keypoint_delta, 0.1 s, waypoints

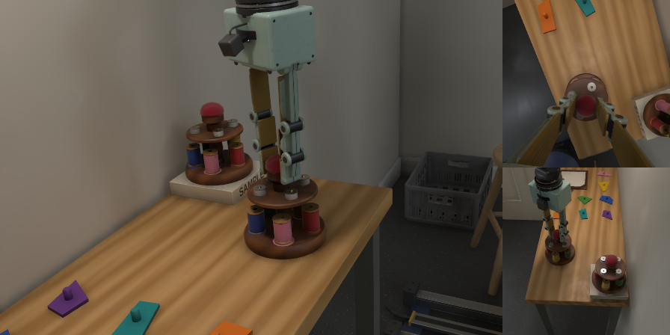R 12 348 825, 0 100 0, -55 0 83, 45. Camera 487, -4 39 92, 100 9 0

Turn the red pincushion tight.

R500500500508499491494499509
